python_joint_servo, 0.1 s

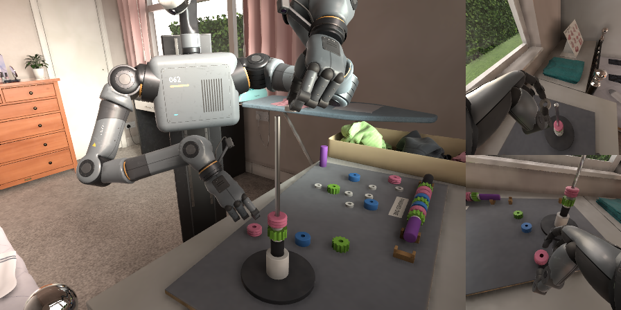R joints 20 29 -56 124 15 -70 74, 432 71 65, -16 44 -88, 98 16 -10, 29, tips 17 15 108, 27 78 109, 6 44 75, -13 40 66. L joints 63 50 -26 100 75 -87 51, 631 109 379, -15 -39 -91, -98 17 9, 9, tips 18 -28 108, 25 -62 109, 6 -44 66, -13 -42 59. Torso joints 609. Base. Camera 1114 -111 489, -92 20 -34, 23 97 -5
right.servo_j([0.341, 0.511, -0.982, 2.164, 0.261, -1.224, 1.284])
right.gripper.move(0.029)
right.move_thumb(0.017, 0.015, 0.108)
right.move_index(0.027, 0.078, 0.109)
right.move_middle(0.006, 0.044, 0.075)
right.move_ring(-0.013, 0.040, 0.066)
left.servo_j([1.092, 0.878, -0.460, 1.748, 1.305, -1.512, 0.890])
left.gripper.move(0.009)
left.move_thumb(0.018, -0.028, 0.108)
left.move_index(0.025, -0.062, 0.109)
left.move_middle(0.006, -0.044, 0.066)
left.move_ring(-0.013, -0.042, 0.059)
torso.move(0.609)
base.move(0.000, 0.000, 0.000)

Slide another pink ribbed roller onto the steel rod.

right.servo_j([0.349, 0.497, -0.984, 2.109, 0.263, -1.187, 1.273])
right.move_thumb(0.017, 0.014, 0.108)
right.move_index(0.026, 0.078, 0.109)
left.servo_j([1.111, 0.866, -0.481, 1.759, 1.292, -1.527, 0.915])
left.gripper.move(0.005)
left.move_thumb(0.017, -0.030, 0.106)
left.move_index(0.025, -0.059, 0.108)
left.move_middle(0.006, -0.044, 0.067)
left.move_ring(-0.014, -0.042, 0.058)
